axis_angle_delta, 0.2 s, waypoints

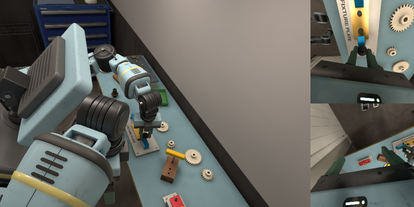R 378 -210 309, 0 0 -100, 0 100 0, 110. L 533 83 74, 0 0 -100, 100 -7 0, 27. Base. Camera 390 -459 777, 22 71 -67, 98 -19 11

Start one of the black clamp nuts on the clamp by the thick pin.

right position: 0.0 0.0 0.0
left position: -0.2 -0.2 -0.6; gripper: 0.0
base: 0.0 0.0 0.0
